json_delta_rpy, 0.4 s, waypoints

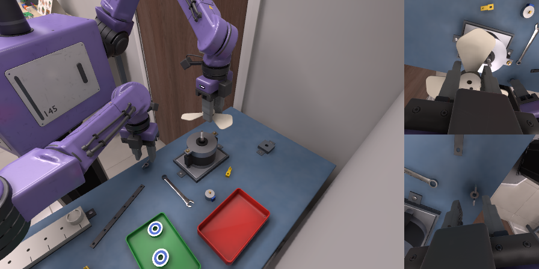R 315 31 54, 0 0 -100, -96 -28 0, 36. L 481 167 180, 1 0 -100, -31 -95 0, 35. Base. Camera 646 -289 544, -29 67 -68, 91 41 1

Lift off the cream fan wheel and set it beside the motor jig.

{"right": {"position": {"x": 82.8, "y": 56.4, "z": 71.6}, "rotation": {"roll": -0.5, "pitch": 0.2, "yaw": -49.7}}, "left": {"position": {"x": 4.5, "y": 114.1, "z": -76.4}, "rotation": {"roll": 0.2, "pitch": 0.4, "yaw": -2.4}, "grip": 0.32}}
